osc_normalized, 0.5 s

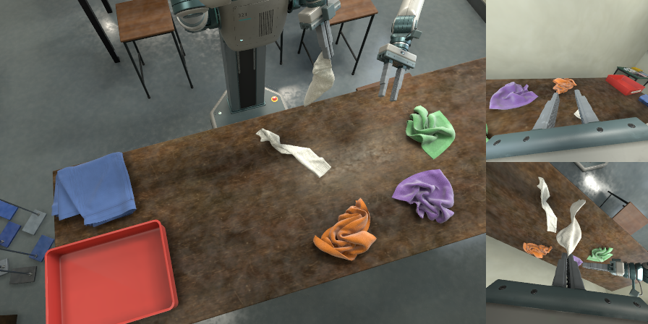R 505 132 441, 41 22 -88, -47 88 0, 3. L 630 340 295, 80 -50 -34, -36 -85 40, 40. Base. Camera 1141 -300 1238, -40 7 -91, 27 96 -4

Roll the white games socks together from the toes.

[0.002, 0.005, 0.000, -0.003, 0.003, 0.013, 0.92, -0.002, -0.001, 0.000, 0.000, 0.000, 0.000, 0.37, 0.000, 0.000, 0.000]
